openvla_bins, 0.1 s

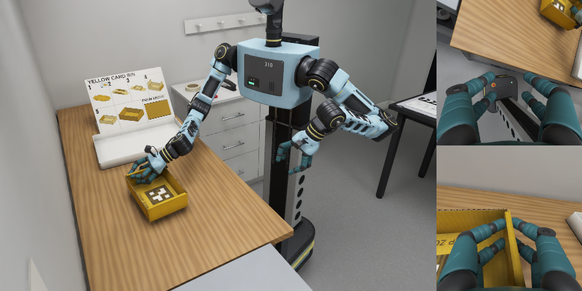R -323 122 1190, -83 56 -3, -42 -58 69, 3, tips 19 -11 126, 19 9 130, -19 7 130, -19 -13 127. L 236 62 1047, -47 70 53, -63 -69 35, 43, tips 18 30 131, 19 -30 131, -19 -30 131, -19 30 131. Base. Camera 753, -4 -86 -50

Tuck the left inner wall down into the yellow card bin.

114 135 128 128 132 130 0 128 128 128 128 128 128 128 128 128 128 128 128 134 127 128 132 128 128 98 128 128 128 128 128 128 128 128 128 128 128 128 128 128 128
